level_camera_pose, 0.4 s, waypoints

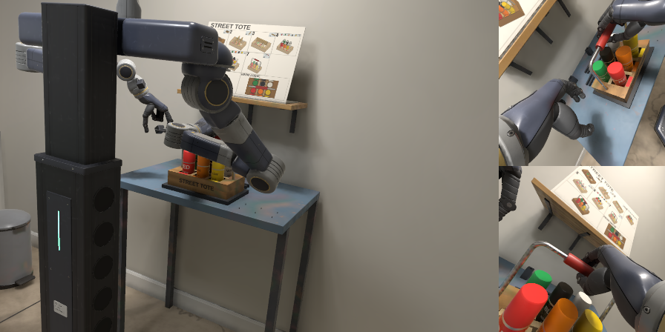R -115 262 1347, 33 63 70, 28 -78 57, 1, tips 17 46 119, 22 67 126, 6 59 124, -10 43 56, -22 42 51. L -324 257 1403, 0 100 -1, -87 -1 -50, 57, tips 15 -11 124, 24 -83 125, 6 -83 125, -10 -40 66, -22 -39 60. Base. Camera 460, 3 25 97, 99 -11 0
R471566587533563570528422557001t500500500i500500500m500500500r500500500l500500500 L419564601500600499413499450057t500500500i500500500m500500500r500500500l500500500 B500500500

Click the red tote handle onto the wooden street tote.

R471566586532563571527422557035t499477504i500514499m500518500r500497503l501498503 Li501500500l500500499
